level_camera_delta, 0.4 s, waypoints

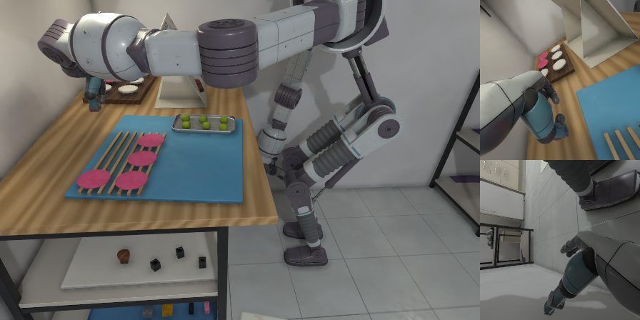R 404 1074 1569, 83 -1 56, 44 62 -64, 119, tips 21 -14 152, 30 130 154, 6 130 155. L -426 417 933, -1 100 1, 16 1 -99, 15, tips 24 -33 133, 26 -83 135, 9 -55 93. Base. Camera 1306, 2 54 84, 100 -3 0

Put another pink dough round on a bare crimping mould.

R500500500500500500500t500500500i500500500m500500500 L542511354499510499499t500499500i500500500m500500500 B500500500
